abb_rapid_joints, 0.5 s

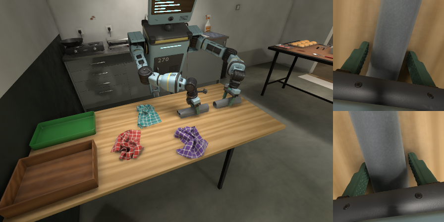R joints 96 8 -80 63 -103 77 -37, 582 5 21, 1 21 -98, 100 -1 1, 67. L joints 94 41 -77 74 -94 78 -60, 585 269 21, -1 -21 -98, -100 0 1, 67. Torso joints 422. Base. Camera 1370 -480 681, -76 26 -59, 35 94 -4
T_ROB_R: MoveAbsJ [95.6,8.0,-80.2,62.9,-103.4,77.4,-36.7], vmax, fine, tool0;
T_ROB_R: g_MoveTo 66.7;
T_ROB_L: MoveAbsJ [93.7,41.2,-77.1,74.1,-94.0,78.5,-59.8], vmax, fine, tool0;
T_ROB_L: g_MoveTo 66.7;
Set_torso [421.8];
Set_base [0.0,0.0,0.0];

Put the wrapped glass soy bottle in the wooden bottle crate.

T_ROB_R: g_MoveTo 47.6;
T_ROB_L: g_MoveTo 49.6;
Set_base [0.0,0.3,0.0];
